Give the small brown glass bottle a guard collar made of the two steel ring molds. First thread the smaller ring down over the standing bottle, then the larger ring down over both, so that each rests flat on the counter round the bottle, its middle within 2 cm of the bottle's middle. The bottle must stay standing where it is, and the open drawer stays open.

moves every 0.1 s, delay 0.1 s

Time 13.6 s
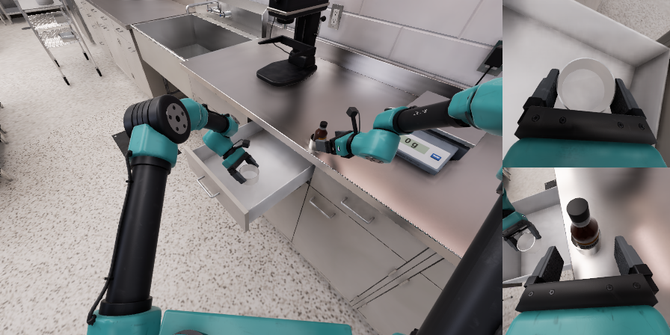C548 R571630401455550574586500552085 L499669395568558455445500416080

R534485480500500500509 L521454506500496500500
R532489483 L525456506500495500500
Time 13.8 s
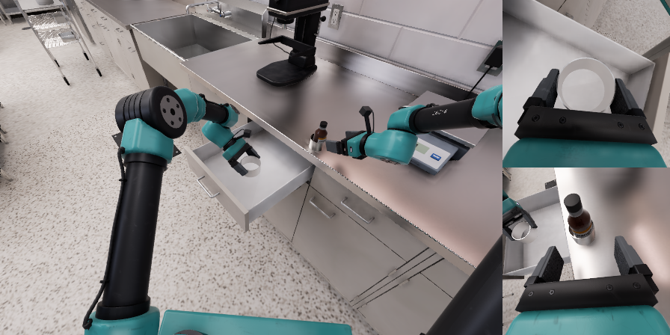C548 R578626395455550574586500552085 L501658396570558458448500415080

R528491485 L528456506500495499500
R523492488 L530457506500495499500
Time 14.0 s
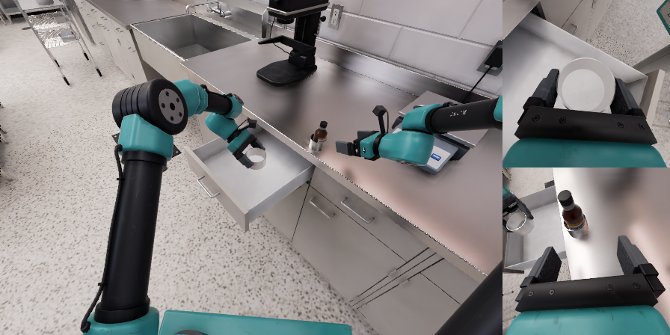C548 R585623392455550574586500552094 L507649398571558460451500413080

R518494491 L531459506500496500500
R511496495 L533459505500496500500
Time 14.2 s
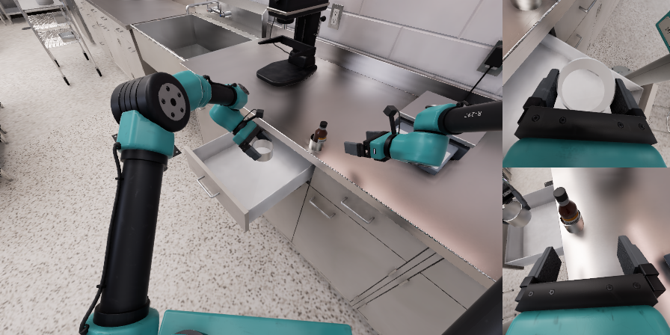C548 R590621389455550574586500552094 L513640399573558463454500411080

R503499499 L534462506500495499500
L536463506500495499500
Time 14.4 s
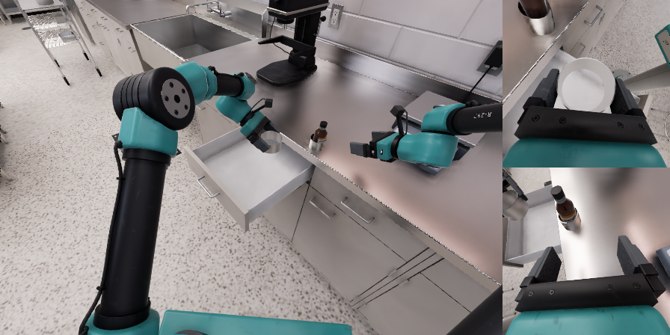C548 R593621387455550574586500552094 L520631400573558465457500410080

L538464506500495500500
L540468506500495499500
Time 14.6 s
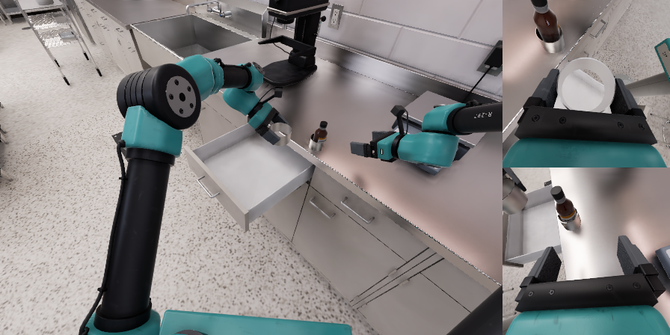C548 R593621387455550574586500552094 L528622402575558468460500408080

L542470507500495499500
L544477509500494499500
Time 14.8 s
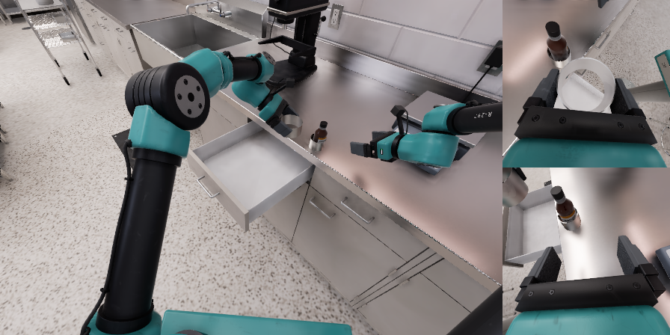C548 R593621387455550574586500552094 L537615403576558471464500407080

L546484509500494499500
L542493509500495500500
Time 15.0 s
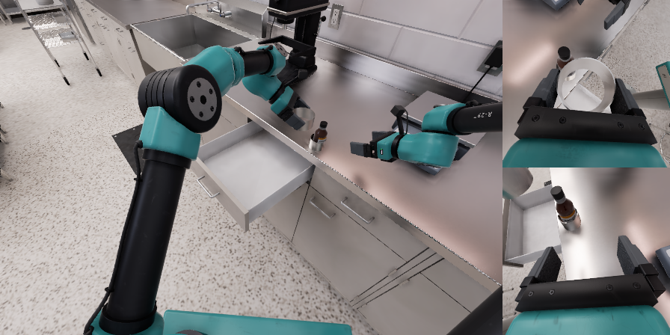C548 R593621387455550574586500552094 L549609406578557475469500405080

L537500508500495500500
L531504507500496500500
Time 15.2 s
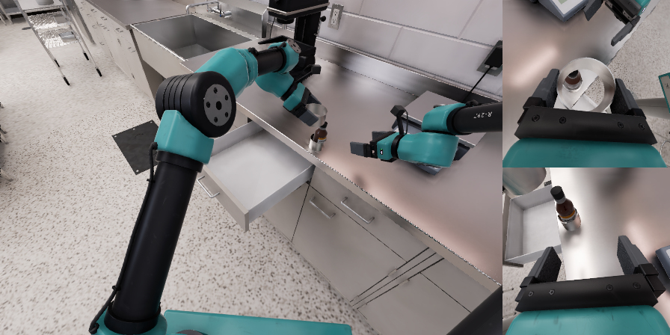C548 R593621387455550574586500552094 L558608408579557477472500404080

L523506506500497500500
L513504504500498500500
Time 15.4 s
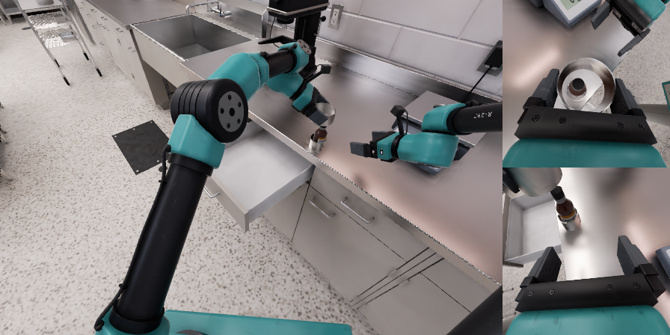C548 R593621387455550574586500552094 L564609409579558479475500403080

hold
hold
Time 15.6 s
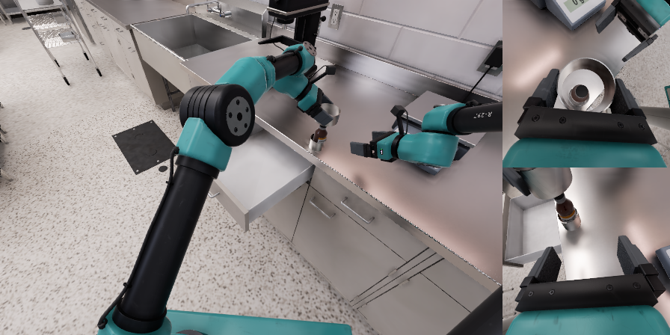C548 R593621387455550574586500552094 L566610410579558480476500403080

hold
hold
L498510500
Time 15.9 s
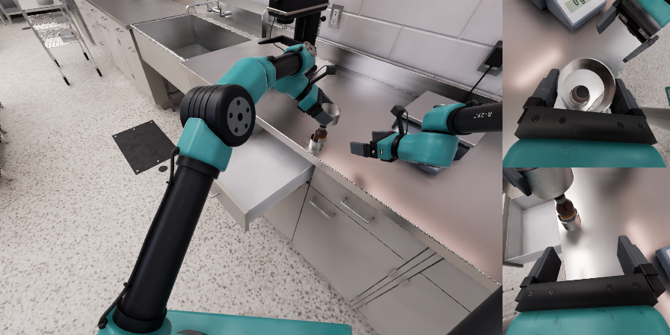C548 R593621387455550574586500552094 L566610410579557480476500403080

L496520501
L496526501
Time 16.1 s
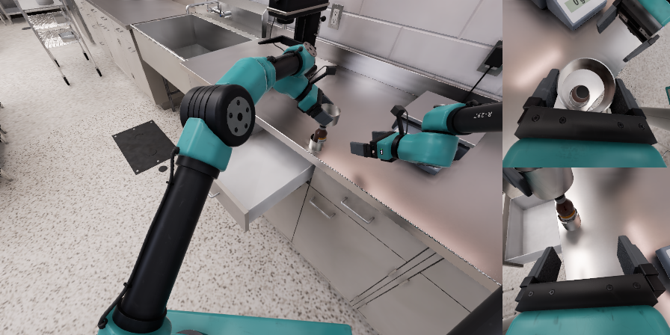C548 R593621387455550574586500552094 L566611410579558480476500403080

L498526500
L499527500
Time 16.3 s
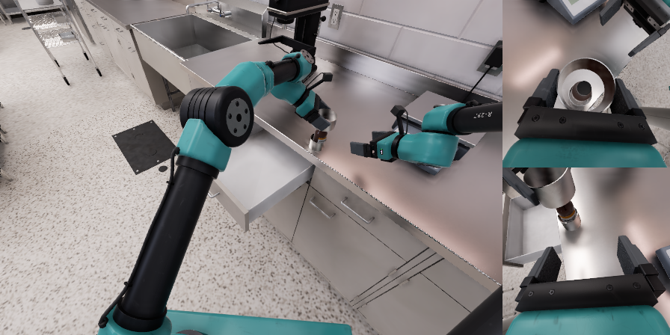C548 R593621387455550574586500552094 L565617410580557480476500403080

L499528500
L499528500
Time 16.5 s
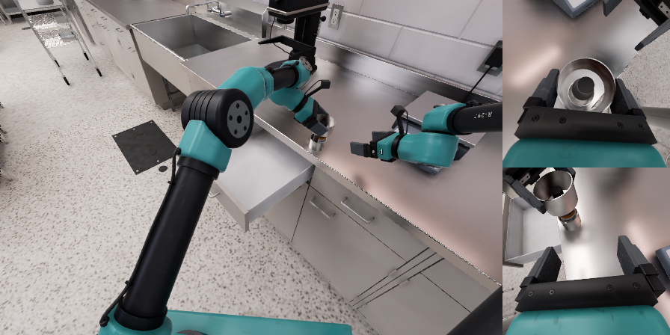C548 R593621387455550574586500552094 L565623410579557480476500403080

L500526501
L500526500
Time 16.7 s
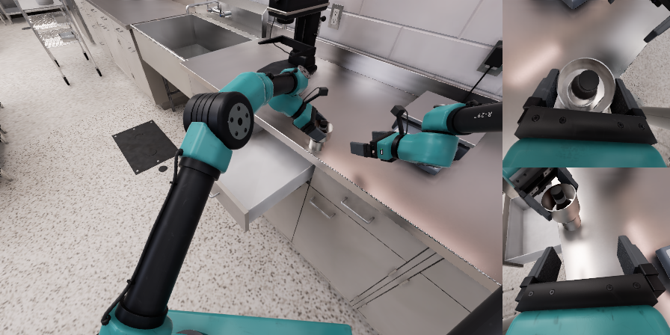C548 R593621387455550574586500552094 L565629410579557480476500403080

L500524500
L500520500
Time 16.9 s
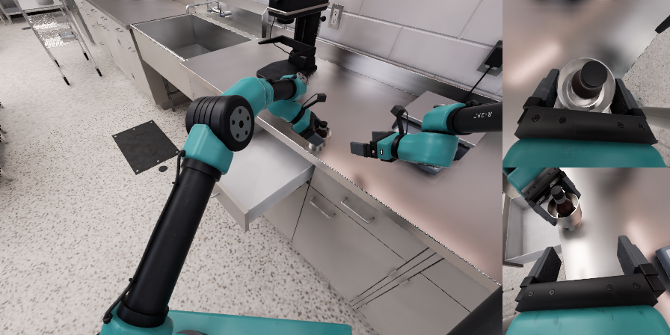C548 R593621387455550574586500552094 L565636410579557480476500403080

L500514500
L500507500
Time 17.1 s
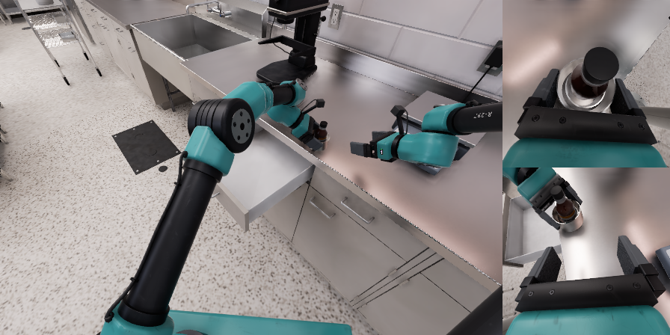C548 R593621387455550574586500552094 L565639410579557480476500403080

hold
hold
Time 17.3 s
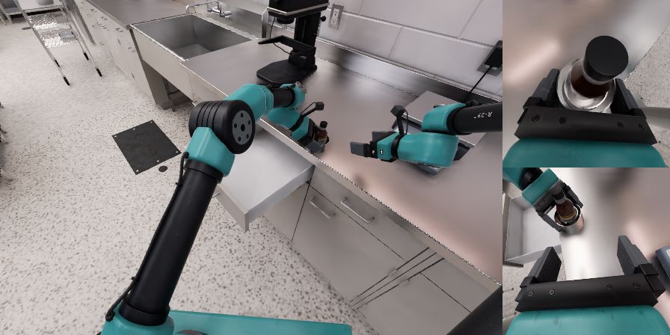C548 R593621387455550574586500552094 L565641410579557480476500403080

L500500500
L500500500500500500514
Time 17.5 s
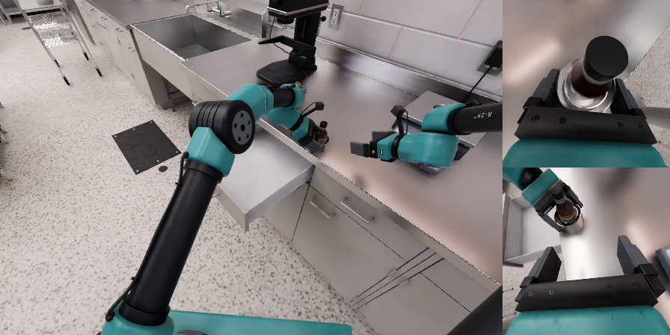C548 R593621387455550574586500552094 L565641410579557480476500403080

hold
hold
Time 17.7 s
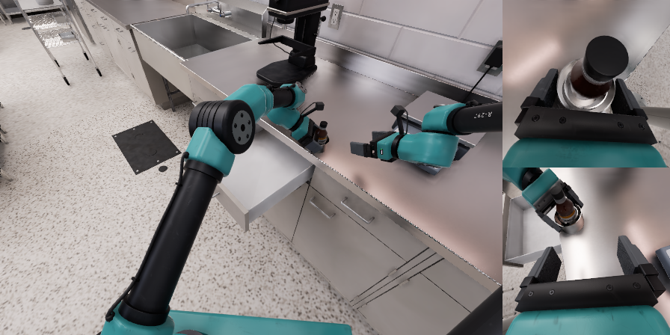C548 R593621387455550574586500552094 L565641410579557480476500403088

hold
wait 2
L492493502
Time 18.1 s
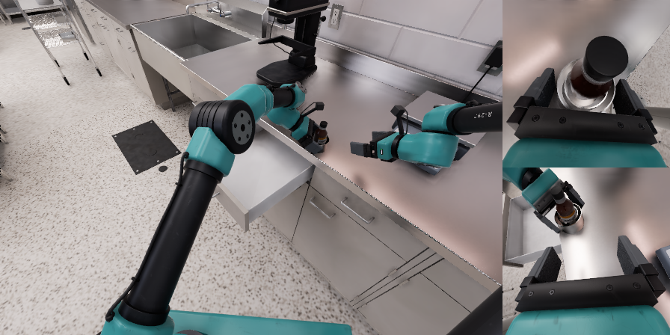C548 R593621387455550574586500552094 L565641410579557480476500403094

L484485504
L476478506
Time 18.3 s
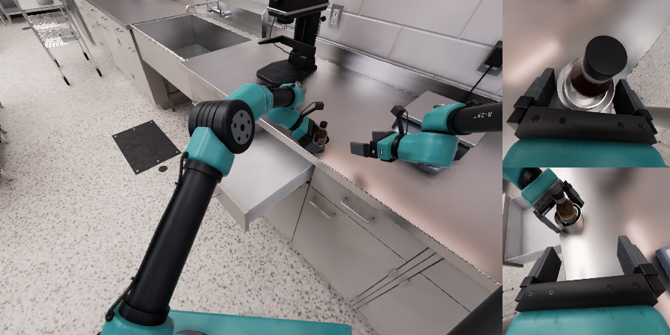C548 R593621387455550574586500552094 L563640410579557480476500403094

L473474506
L469468505
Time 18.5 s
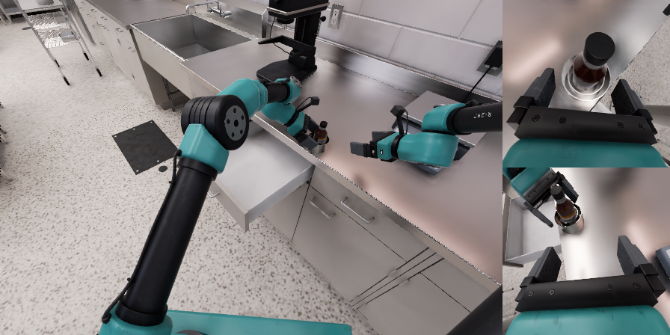C548 R593621387455550574586500552094 L559635411579557480476500403094

L468466502
L469466498
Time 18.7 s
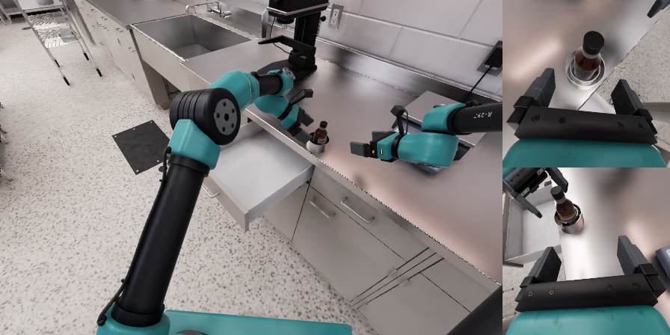C548 R593621387455550574586500552094 L550627413580557480476500403094

L471467495
L475471495
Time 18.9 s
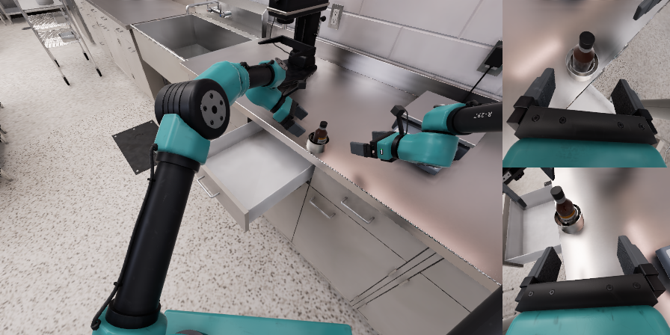C548 R593621387455550574586500552094 L544619412580557480476500403094

L478475496
L482479496
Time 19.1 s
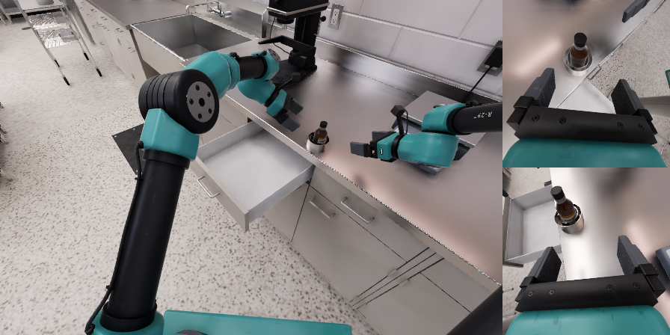C548 R593621387455550574586500552094 L540614411580557480476500403094

L486484496
L492491498
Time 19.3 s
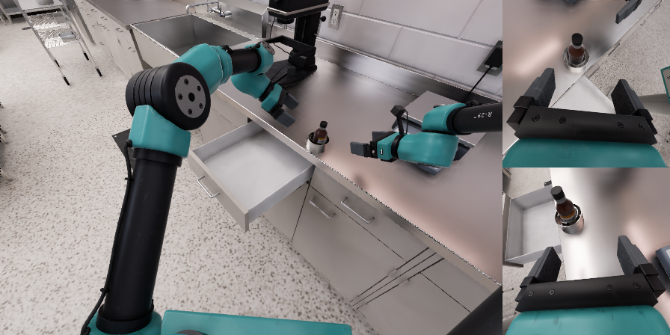C548 R593621387455550574586500552094 L535610410579557480476500403094

L498497500
hold
